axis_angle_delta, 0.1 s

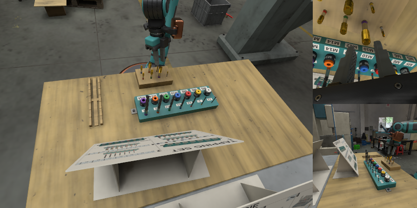R 271 -116 138, 25 8 -96, -34 94 -1, 29. Camera 751 -438 627, -46 33 -83, 45 89 11

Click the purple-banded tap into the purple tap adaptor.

position: -0.2 0.3 -1.0; rotation: 0.39 0.84 0.37 0.6
